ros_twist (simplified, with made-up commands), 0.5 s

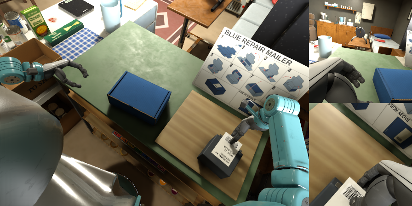R 427 -462 88, -63 28 -72, 66 -29 -69, 13, tips 16 32 124, 21 60 126, 4 60 126. L 436 188 139, 7 -76 -64, -100 -9 0, 43, tips 15 -18 124, 21 -75 125, 4 -76 125. Base. Camera 108 -182 720, 50 9 -86, 32 -94 9

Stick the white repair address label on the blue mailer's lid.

right_twist: {linear: {x: 0.000, y: 0.000, z: 0.000}, angular: {x: 0.00, y: 0.00, z: 0.00}}
right_gripper: {position: 0.000}
right_thumb: {thumb_x: 0.000, thumb_y: 0.004, thumb_z: 0.001}
right_index: {index_x: 0.000, index_y: -0.014, index_z: 0.000}
right_middle: {middle_x: 0.000, middle_y: -0.009, middle_z: 0.001}
left_twist: {linear: {x: 0.000, y: 0.000, z: 0.000}, angular: {x: 0.00, y: 0.00, z: 0.00}}
left_gripper: {position: 0.043}
left_thumb: {thumb_x: 0.000, thumb_y: 0.000, thumb_z: 0.000}
left_index: {index_x: 0.000, index_y: 0.000, index_z: 0.000}
left_middle: {middle_x: 0.000, middle_y: 0.000, middle_z: 0.000}
cmd_vel: {linear: {x: 0.000, y: 0.000}, angular: {z: 0.000}}
